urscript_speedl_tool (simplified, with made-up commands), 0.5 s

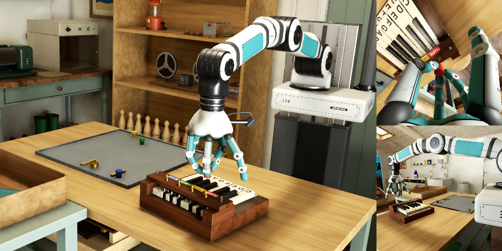R 68 395 1056, 0 100 0, -69 0 -72, 16, tips 0 -16 146, 89 -29 145, 9 13 146, -9 13 146, -89 -29 145. Base. Camera 1358, 1 26 96, 100 -5 0

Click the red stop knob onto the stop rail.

speedl(in_tool([-0.005, -0.001, 0.019, 0.00, 0.00, 0.00]), a=5)
rq_move(253)
set_thumb([0.000, 0.000, 0.000])
set_index([0.000, 0.000, 0.000])
set_middle([0.000, 0.000, 0.000])
set_ring([0.000, 0.000, 0.000])
set_little([0.000, 0.000, 0.000])
set_base([0.000, 0.001, 0.001])
